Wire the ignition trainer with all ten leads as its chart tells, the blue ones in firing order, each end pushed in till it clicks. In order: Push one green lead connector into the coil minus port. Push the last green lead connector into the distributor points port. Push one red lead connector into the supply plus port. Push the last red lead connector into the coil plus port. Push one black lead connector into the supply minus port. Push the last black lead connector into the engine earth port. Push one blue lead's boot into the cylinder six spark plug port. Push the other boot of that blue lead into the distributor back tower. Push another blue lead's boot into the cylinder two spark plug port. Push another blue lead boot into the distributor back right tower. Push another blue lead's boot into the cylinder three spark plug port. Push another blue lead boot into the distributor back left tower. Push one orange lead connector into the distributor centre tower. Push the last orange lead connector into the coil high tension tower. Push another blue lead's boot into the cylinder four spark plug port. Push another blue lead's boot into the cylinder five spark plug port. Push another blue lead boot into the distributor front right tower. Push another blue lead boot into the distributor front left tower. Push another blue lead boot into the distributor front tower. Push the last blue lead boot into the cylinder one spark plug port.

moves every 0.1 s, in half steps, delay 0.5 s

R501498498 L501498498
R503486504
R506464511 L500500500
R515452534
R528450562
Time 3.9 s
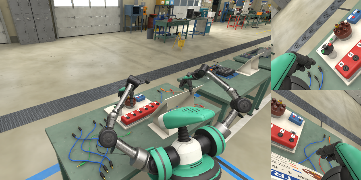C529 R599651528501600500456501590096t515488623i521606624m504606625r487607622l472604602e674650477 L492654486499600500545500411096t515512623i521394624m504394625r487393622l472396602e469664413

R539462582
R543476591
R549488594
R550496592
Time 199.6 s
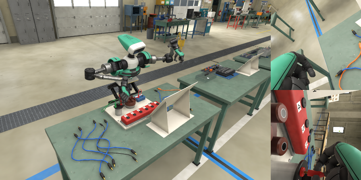C529 R474699547444563446563490423000t516535606i519556608m506545563r490543556l478542551e402662606 L617650674499600501427499568016t518475606i517432608m506456574r490460566l479461560e606663748

R498510499502502501500
R498512499502506501500
R498514499502506501500
R498516499
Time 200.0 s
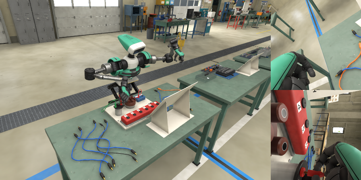C529 R474699547445563445564489424000t516535606i520556608m506545563r490543556l478542551e401662607 L617650674499600500427499568016t518475606i517432608m506456574r490460566l479461560e606663748

R496516498501498503500
R496518498503496504500
R496520498504494502500
R496520498
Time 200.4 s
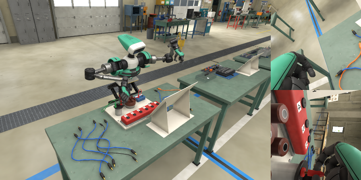C529 R474699547444563446562489422000t515536606i520556608m506545563r490543556l478542551e402661606 L617650674499600500427499568016t518475606i517432608m506456574r490460566l479461560e606663748

R496520498502502501500
R496522498
R496524498
hold
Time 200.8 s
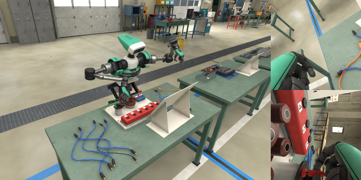C529 R474700547445563445564489424000t514536605i520556608m506545563r490543556l478542551e401662606 L617650674499600500427499568016t518475606i517432608m506456574r490460566l479461560e606663748

R496522498
hold
hold
R496522498503496499500
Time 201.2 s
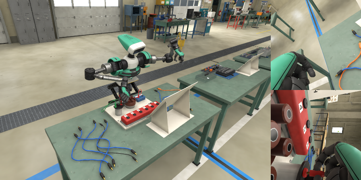C529 R474700547445563445563488424000t513536605i520556608m506545563r490543556l478542551e402662606 L617650674499600500427499568016t518475606i517432608m506456574r490460566l479461560e606663748

R496522500500490496500
R494522499499486493500
R494522499501486494500
R496522500500486496500
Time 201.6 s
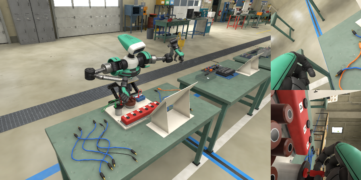C529 R474700547445563445563488424000t512537605i520556608m506545563r490543556l478542551e402662606 L617650674499600500427499568016t518475606i517432608m506456574r490460566l479461560e606663748

R496520500500488496500
R496520500501492498500
hold
hold
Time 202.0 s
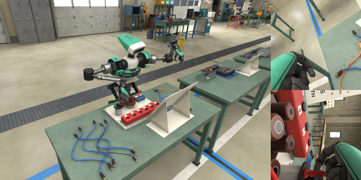C529 R474701547453564439569483429000t512537605i520556608m506545563r490543556l478542551e396665611 L617650674499600500427499568016t518475606i517432608m506456574r490460566l479461560e606663748

R496508498t507513494
R497500501t506508496i501490493m500500503r500499502l500499501
R505488513t505500500i499499497m500499506r500498505l501498505
R515474529t505493501i498507499m500499511r500496507l501498505
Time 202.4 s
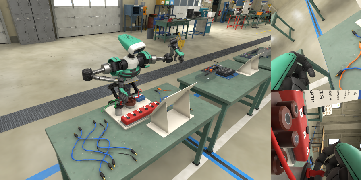C529 R474702547458564436573481434000t512537605i520556608m506545563r490543556l478542551e394667614 L617650674499600500427499568016t518475606i517432608m506456574r490460566l479461560e606663748

R526450543t503492501i497508499m500499508r500498507
R528432549501504498500i498507500m500500505
R521420530506524487500t500496501r500501503l500500502
R509416509510540478500r500500502e548446459 Le501500498
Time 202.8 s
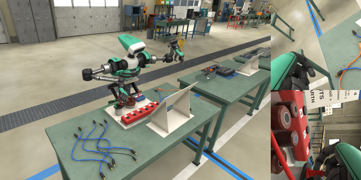C529 R474702547458565436573482434000t514536605i521557609m506545564r490543557l478542551e393667614 L617650673499600501427499568016t518475606i517432608m506456574r490460566l479461560e606663748

R506422505502522492500t500501500
R505432509490496511500i500499500l500500502
R504452511492476516500
R501468507498470514500
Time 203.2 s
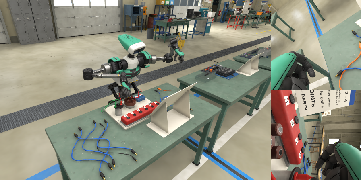C529 R479688556457568440567480429011t518529606i518565608m507543574r490540565l478540556e399662609 L617650674499600500427499568016t518475606i517432608m506456574r490460566l479461560e606663748

R498486504500480509500l501499501
hold
hold
hold
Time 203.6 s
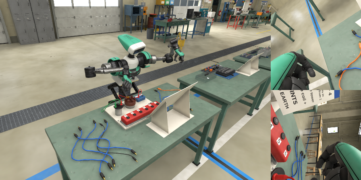C529 R481674558455566440566479428010t518529606i518565608m507543574r490540566l478540559e402657606 L617650674499600501427499568016t518475606i517432608m506456574r490460566l479461560e606663748

R500498500 B501494505
B503482515
R495502496 B506470525
R491506491501500498500 B508459534
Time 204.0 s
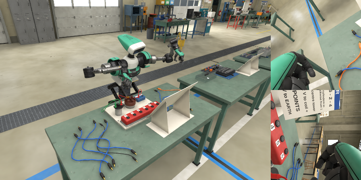C529 R481672558458565436573483434009t518530606i518564608m507543574r490540566l479539560e399659608 L617650673499600501427499568016t518475606i517432608m506456574r490460566l479461560e606663748

B510450542
R499502497 B512443548
B514439552
B514437554
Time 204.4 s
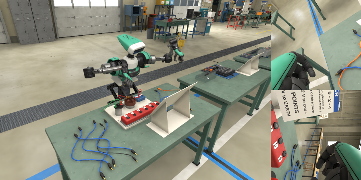C529 R483671554460564435575482437009t518530606i518564608m507543574r490540566l479539560e399659600 L615651675499600500424499565016t518475606i517432608m506456574r490460566l479461560e600663748

B514437552
B513441549
B511447544
B509456537
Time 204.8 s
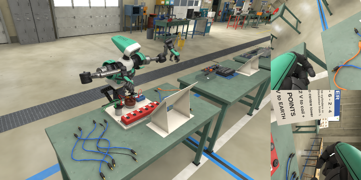C529 R490672536470565430583482448009t518530606i518564608m507543574r490540566l479539560e401659571 L603650674499600500416499554016t518475606i517432608m506456574r490460566l479461560e579663745

B507466529
B504478519
hold
hold
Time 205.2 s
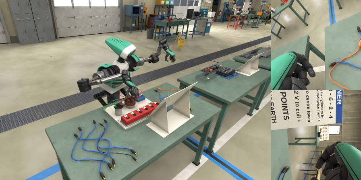C529 R500672518481565427590482460009t518530606i518564608m507543574r490540566l479539560e407659540 L592650671499600500409499541016t518475606i517432608m506456574r490460566l479461560e558663739

hold
hold
hold
hold
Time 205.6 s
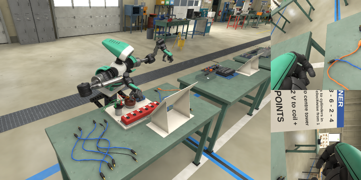C529 R505672511485565426592482466009t518530606i518564608m507543574r490540566l479539560e410659529 L588650670499600501407499536016t518475606i517432608m506456574r490460566l479461560e550663736

hold
hold
hold
hold
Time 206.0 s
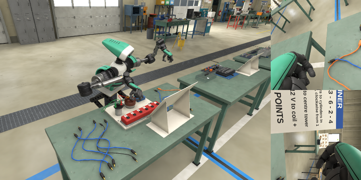C529 R505672512485565425592482466009t518530606i518564608m507543574r490540566l479539560e410659528 L588650671499600500407499536016t518475606i517432608m506456574r490460566l479461560e549663736

R500502491508508493500t500499500i500501500
R500504482518518484500
R498512466526528477500
R499518451531534472500t500499500
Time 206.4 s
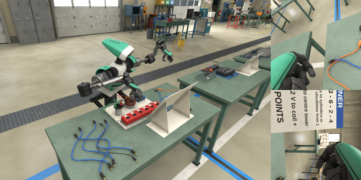C529 R505672512485565425592482466009t518530606i518564608m507543574r490540566l479539560e410659528 L588650671499600500407499536016t518475606i517432608m506456574r490460566l479461560e549663736

R498522439529536472500
R497522437527538471500
R497522437525538470500
R497518437523538471500
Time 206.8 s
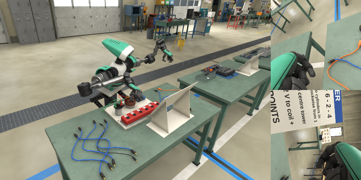C529 R505674509484574435585477453011t517529606i518565608m507543574r490540566l479539560e411659528 L588650671499600500407499536016t518475606i517432608m506456574r490460566l479461560e549663736

R497516437520540472500
R496516438518540471500
R496516438515542472500
R496514438515542472500
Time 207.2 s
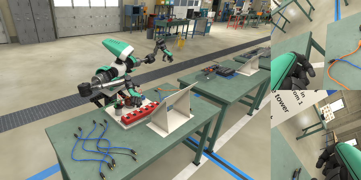C529 R504679498486588454566474429011t517528606i518565608m507543574r490540566l479539560e411659528 L588650671499600500407499536016t518475606i517432608m506456574r490460566l479461560e549663736

R496516438514542471500
R495516440511542472500
R495518440508544473500e520490496
R495520440507546472500e522490495
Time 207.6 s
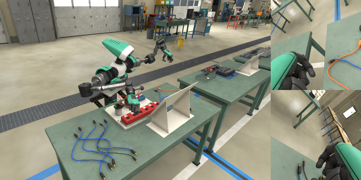C529 R503683483496596472532475409011t517528606i518565608m507543574r490540566l479539560e413659527 L588650671499600500407499536016t518475606i517432608m506456574r490460566l479461560e549663736

R493526439505544471500e523494493
R494532438504544473500e526498492
R496538438502544472500e530496492
R496544438499544473500
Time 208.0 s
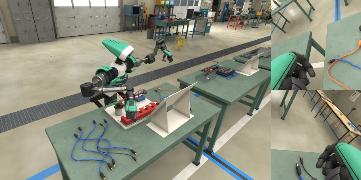C529 R503687470509598480496480402011t517528606i518565608m507543574r490540566l479539560e417658526 L588650671499600500407499536016t518475606i517432608m506456574r490460566l479461560e549663736

R496552438499544475500
R495562440497544474500
R496572443496540476500
R497580445495536478500
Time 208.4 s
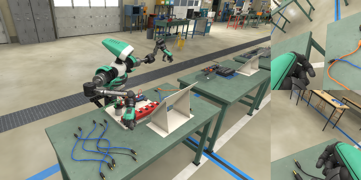C529 R502694457522595478461488409011t517528606i518565608m507543574r490540566l479539560e423656525 L588650671499600500407499536016t518475606i517432608m506456574r490460566l479461560e549663736

R498578457494528484500
R498572471496518489500
R499556484
R499538493e518506500
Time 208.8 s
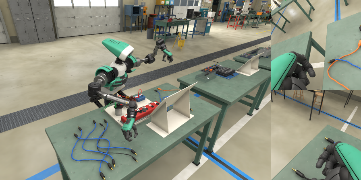C529 R501707444530589467433496426011t517528606i518565608m507543574r490540566l479539560e432658524 L588650671499600500407499536016t518475606i517432608m506456574r490460566l479461560e549663736

R500518500
hold
hold
hold
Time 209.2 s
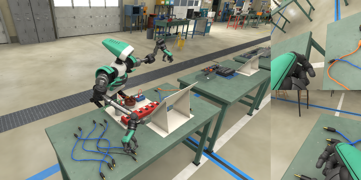C529 R501722436533586460423500437011t517528606i518565608m507543574r490540566l479539560e440663524 L588650671499600500407499536016t518475606i517432608m506456574r490460566l479461560e549663736

R500500500
R502504496
R503506495
R503508495
R504506495
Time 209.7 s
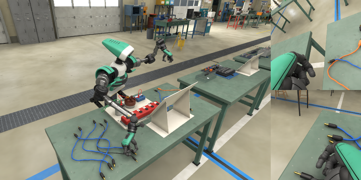C529 R501725436533586460423500437011t517528606i518565608m507543574r490540566l479539560e441663524 L588650671499600500407499536016t518475606i517432608m506456574r490460566l479461560e549663736

R505506494
R503506493
R503508495
R504508495
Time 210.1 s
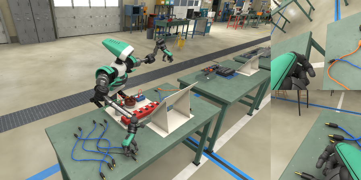C529 R502726435533586460423500437011t517528606i518565608m507543574r490540566l479539560e442664524 L588650671499600500407499536016t518475606i517432608m506456574r490460566l479461560e549663736

R504508495
R503508495500502500500
R502508496
R504508497
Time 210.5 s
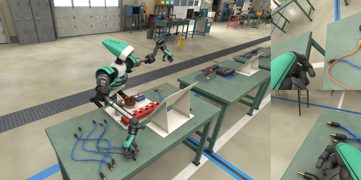C529 R503728434533586460423500437011t517528606i518565608m507543574r490540566l479539560e445665524 L588650671499600500407499536016t518475606i517432608m506456574r490460566l479461560e549663736

R504508497
R501510498
R500510500
R500510500
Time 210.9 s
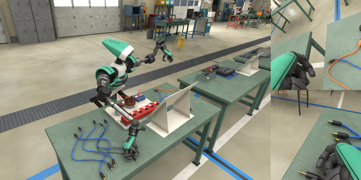C529 R503730433532586460422500437011t517528606i518565608m507543574r490540566l479539560e447666525 L588650671499600500407499536016t518475606i517432608m506456574r490460566l479461560e549663736

R500510500
R500498500
hold
hold
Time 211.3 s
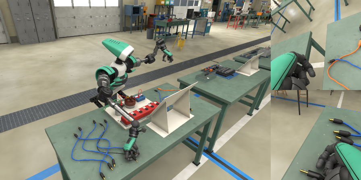C529 R504732433532586460422500437011t518528606i518565608m507543574r490540566l479539560e449667525 L588650671499600500407499536016t518475606i517432608m506456574r490460566l479461560e549663736

hold
hold
hold
R501502498
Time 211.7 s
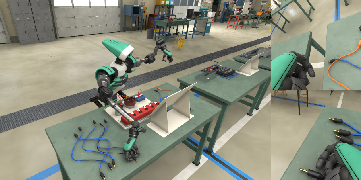C529 R504732433532586460422500437011t518528606i518565608m507543574r490540566l479539560e449668525 L588650671499600500407499536016t518475606i517432608m506456574r490460566l479461560e549663736

R501504498
R500508500
R502512501
R502512501
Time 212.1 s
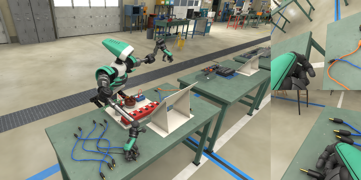C529 R504732433532586460422500437011t518528606i518565608m507543574r490540566l479539560e449668525 L588650671499600500407499536016t518475606i517432608m506456574r490460566l479461560e549663736

R500500500
Rl499500500
hold
hold
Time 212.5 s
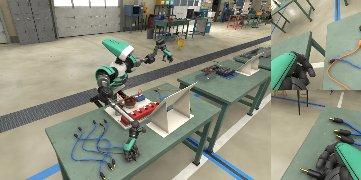C529 R504732433532586460422500437011t518528606i518565607m507543574r490540566l479539560e450668525 L588650671499600500407499536016t518475606i517432608m506456574r490460566l479461560e549663736

hold
hold
R496488505
R490472511l501500500
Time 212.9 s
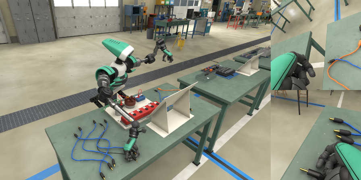C529 R504732433532586460422500437011t518528606i518565608m507543574r490540566l478539560e449668525 L588650671499600500407499536016t518475606i517432608m506456574r490460566l479461560e549663736

R487464514
R489466515
R493480510
hold
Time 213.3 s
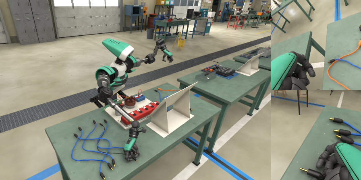C529 R504732433532586460422500437011t518528606i518565608m507543574r490540566l478539560e448667525 L588650671499600500407499536016t518475606i517432608m506456574r490460566l479461560e549663736

R500500500
hold
R500494500t499497500i499503500
R500474500
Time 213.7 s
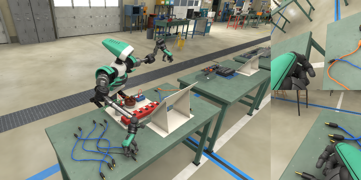C529 R501725436532586460422500437011t518528606i518565608m507543574r490540566l479539560e442664524 L588650671499600500407499536016t518475606i517432608m506456574r490460566l479461560e549663736

R500450500
R498422499t500499500i500501500
R498402499e486470502
R500394500e492464503
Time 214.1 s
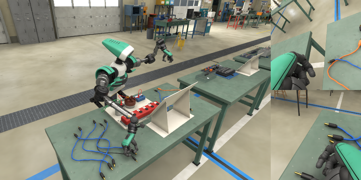C529 R501725436532586460422500437012t517528606i517566608m507543574r490540566l479539560e442664524 L588650671499600500407499536016t518475606i517432608m506456574r490460566l479461560e549663736

R500394500499500502500e498468504
R500394500e499466506
R500396500
R500406500498500499500
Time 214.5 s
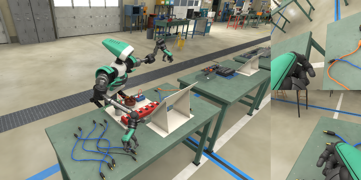C529 R501710436533586460422500437016t517525606i517569608m507543574r490540566l479539560e439660524 L588650671499600500407499536016t518475606i517432608m506456574r490460566l479461560e549663736

R500422500
R500442500
R500460500
R500482500
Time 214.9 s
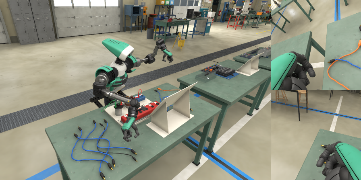C529 R501687436532586460422500437016t517525606i517569608m507543574r490540566l479539560e439652525 L588650671499600500407499536016t518475606i517432608m506456574r490460566l479461560e549663736

hold
hold
Rt500499501i499501502
Rt501494509i498508511
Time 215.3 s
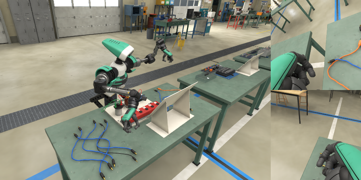C529 R501674436533586460422500437016t517525606i517569608m507543574r490540566l479539560e441649526 L588650671499600500407499536016t518475606i517432608m506456574r490460566l479461560e549663736

R500498500t501481517i498522517
Rt500471516i499530513
Rt500471508i500524505
Rt498481500
Rt498491498i501506499
hold
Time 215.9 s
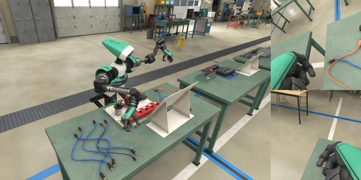C529 R501674436533586460422500437022t517522612i515574616m507543574r490540566l479539560e441649526 L588650671499600500407499536016t518475606i517432608m506456574r490460566l479461560e549663736

Ri500502499
hold
hold
Ri500503499
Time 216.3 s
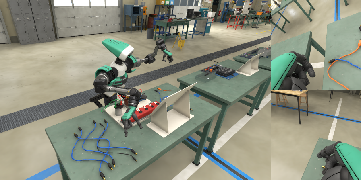C529 R501673436532586460422500437068t517490624i515603625m507543574r490540566l479539560e441649526 L588650671499600500407499536016t518475606i517432608m506456574r490460566l479461560e549663736

hold
hold
hold
hold
